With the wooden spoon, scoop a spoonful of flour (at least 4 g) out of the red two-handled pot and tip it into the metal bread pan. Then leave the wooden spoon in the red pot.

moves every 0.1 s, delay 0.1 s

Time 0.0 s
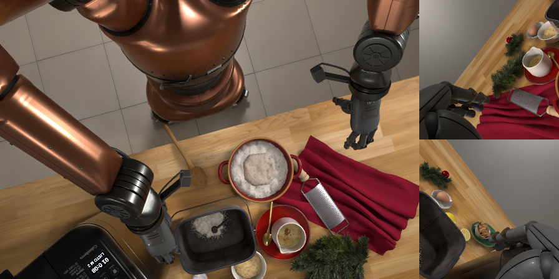C587 R482665215500600500528500404081t513490603i518589604m503590605r489590602e430577287 L571669269499600500472500596081t513510603i518411604m503411605r489410602e550568345

hold
Rt506503501i500503499m500501500
Rt531522501i501508497m500508499r500503499
Rt549548489i503521488m500521494r499511496
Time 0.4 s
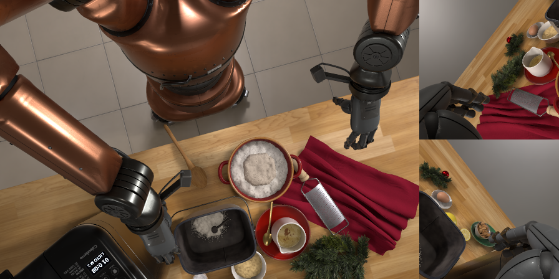C587 R482665215500600500528499404081t514490604i518590604m503590605r489590602e430577287 L571669269499600500472500596081t513510603i518411604m503411605r489410602e550568345

Rt542569472i504526481m500528489r497523487
Rt509574461i504522481m500525486r496526483
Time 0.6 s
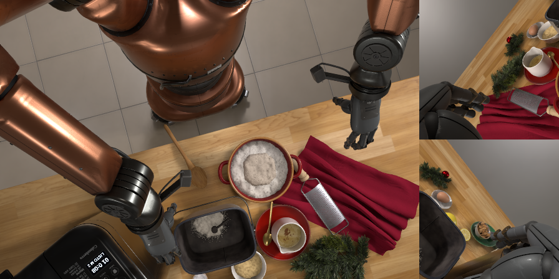C587 R482665215500600500528499404077t544509604i519598600m503599604r489594601e430577287 L571669269499600500472500596081t513510603i518411604m503411605r489410602e550568345

Rt488553469i502512488m500518487
Ri501505495m501508493r498509492
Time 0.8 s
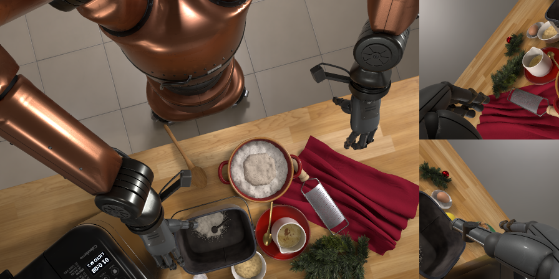C587 R482665215500600500528499404046t567557580i521614589m503618595r487612591e430577287 L571669269499600500472500596081t513510603i518411604m503411605r489410602e550568345

Rt489511494i500499500m501502498
Rt495503500i499485508m500491506r500497502
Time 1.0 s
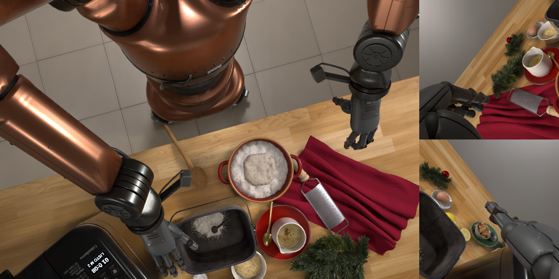C587 R482665215500600500528499404027t554582565i522617585m503626589r485620584e430577287 L571669269499600500472500596081t513510603i518411604m503411605r489410602e550568345

Rt501498501i498465510m500470512r502481511
Rt501497503i498458501m500454507r503460511
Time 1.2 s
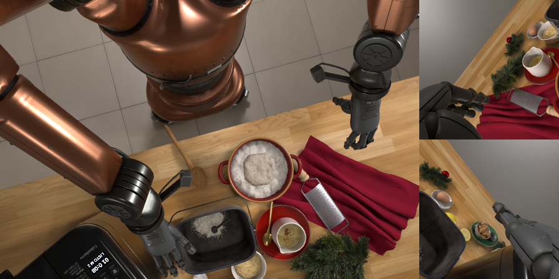C587 R482665215500600500528499404020t550585564i522612589m504624591r485620584e430577287 L571669269499600500472500596081t513510603i518411604m503411605r489410602e550568345

Rt502498502i499468494m500460499r503459503
Rt502497502m500475493r502468496
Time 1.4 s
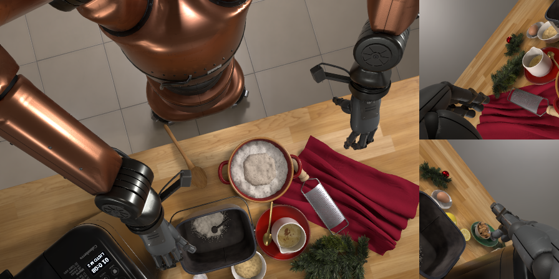C587 R482665215500600500528499404000t552583565i520583595m504596600r487599595e430577287 L571669269499600500472500596081t513510603i518411604m503411605r489410602e550568345

hold
Rt502498500r500493497
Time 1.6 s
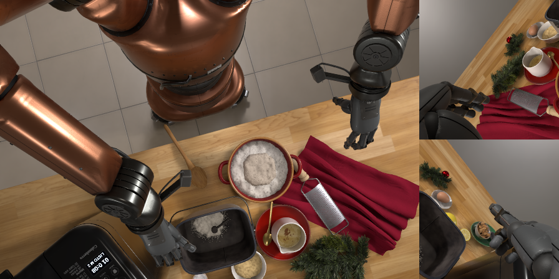C587 R482665215500600500528499404000t552583567i520569589m504575596r489574593e430577287 L571669269499600500472500596081t513510603i518411604m503411605r489410602e550568345

Rr500497498
R499506506500497500500
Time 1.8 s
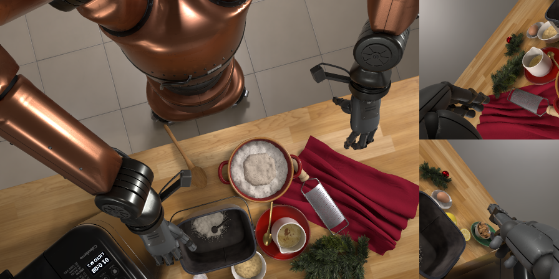C587 R482665215500600500528499404000t553581567i520568588m504571594r489568591e430577287 L571669269499600500472500596081t513510603i518411604m503411605r489410602e550568345

R499516516499493500500r500499499
R498525524499490501500
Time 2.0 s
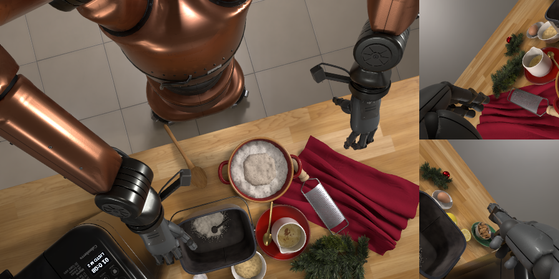C587 R482666216500600499530499405000t553581567i520568588m504571593r489566589e430577288 L571669269499600500472500596081t513510603i518411604m503411605r489410602e550568345

R498530529499488501500e495502498 L500499501
R497533531499486501500e481510490
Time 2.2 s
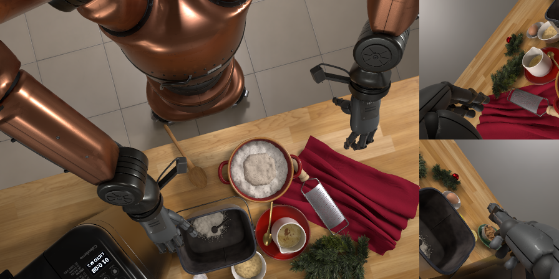C587 R481671221500600498537499407000t554581567i520568588m504571593r489566589e431577288 L571669269499600500472500596081t513510603i518411604m503411605r489410602e550568345

R496536534499484500500e472518484
R496540537498482500500e469525480
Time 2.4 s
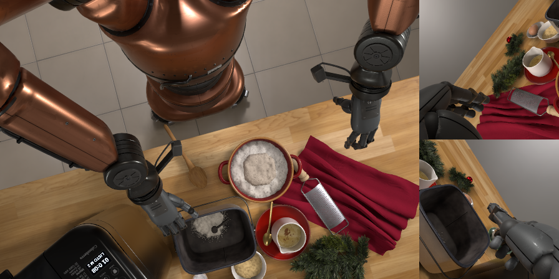C587 R481678228499600498546498411000t554581567i520568588m504571593r489566589e427579286 L571669269499600500472500596081t513510603i518411604m503411605r489410602e550568345

R497542539498479501500e470531477
R497545540498477501500
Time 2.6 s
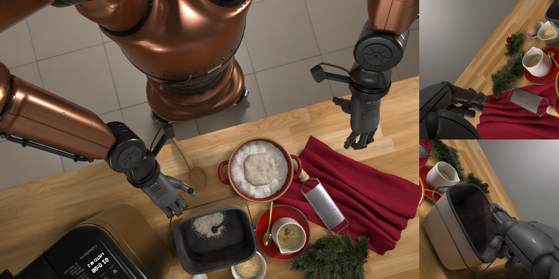C587 R479687236499600496557498418000t554581567i520568588m504571593r489566589e420584282 L571669269499600500472500596081t513510603i518411604m503411605r489410602e550568345

R497546540498475500500
R496547541497473500500
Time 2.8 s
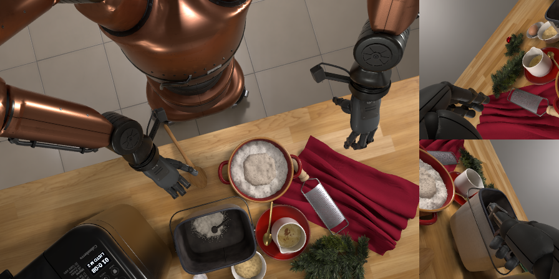C587 R479697244499600495570497429000t554581567i520568588m504571593r489566589e414592276 L571669269499600500472500596081t513510603i518411604m503411605r489410602e550568345

R495547539497472501500
R495546536497472501500
